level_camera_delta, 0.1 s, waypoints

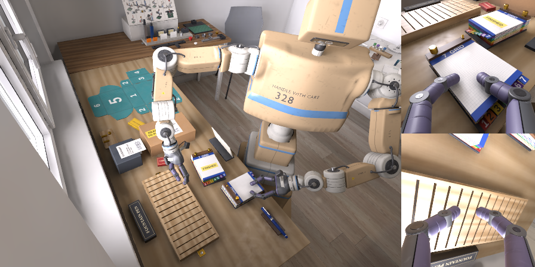R -22 831 525, 28 90 -33, 66 -43 -62, 22, tips 0 -20 146, 0 19 146. L 284 869 523, -86 49 13, 14 0 99, 24, tips 0 21 146, 0 -20 147. Base. Camera 914, 5 72 69, 100 -7 0

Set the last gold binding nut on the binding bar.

R424484539479456527500i500500500 L500506500499501498501t500499500i500500501 B500500500
